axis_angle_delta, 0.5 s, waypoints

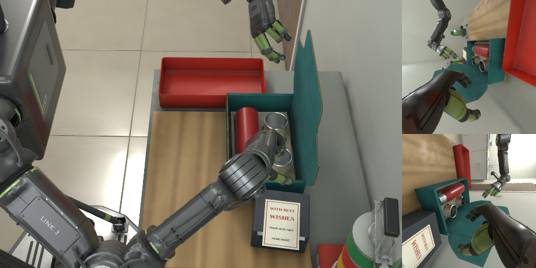R 595 -127 184, 68 20 -71, -27 96 1, 67, tips 15 6 124, 24 87 125, 7 87 126, -10 41 65, -21 39 59. L 628 234 191, 73 -26 -63, 35 94 2, 66, tips 15 -7 125, 24 -87 125, 6 -87 126, -10 -40 66, -21 -39 59. Camera 441 -790 1086, -1 63 -77, 100 2 0

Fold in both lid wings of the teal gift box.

right position: 3.5 -2.5 0.5; rotation: 0.14 -0.76 0.64 8.2; gripper: 6.6; thumb: 0.0 0.0 0.0; index: 0.0 0.0 0.0; middle: 0.0 0.0 0.0; ring: 0.0 -0.1 0.1; little: 0.0 0.0 0.0
left position: 0.1 0.0 -0.1; rotation: -0.23 0.94 0.26 0.1; gripper: 6.6; thumb: 0.0 0.0 0.0; index: 0.0 0.0 0.0; middle: 0.0 0.0 0.0; ring: 0.0 0.1 0.0; little: -0.1 0.0 0.0
